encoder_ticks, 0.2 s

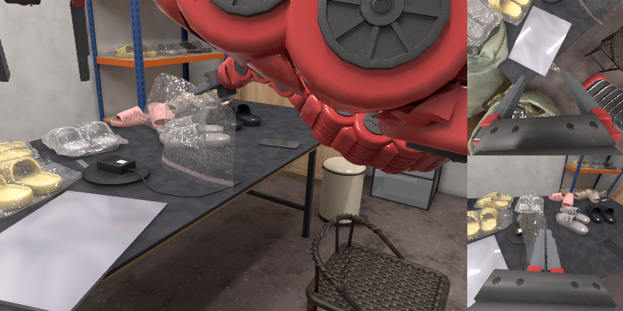R joints 16 13 -34 21 -71 -20 -174, 796 -151 1001, 88 -27 -38, -29 -96 0, 2. L joints 77 36 -29 11 39 -40 152, 639 326 1109, 35 -23 -91, -60 -80 -3, 80. Torso joints 591. Camera 178 572 1165, 54 -77 -34, -82 -58 1
2232,2193,1666,2290,1244,1825,71,2,2926,2453,1720,2175,2497,1595,3773,80,591

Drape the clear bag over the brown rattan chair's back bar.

2236,2175,1641,2313,1122,1834,78,0,2927,2453,1719,2175,2495,1595,3772,80,591
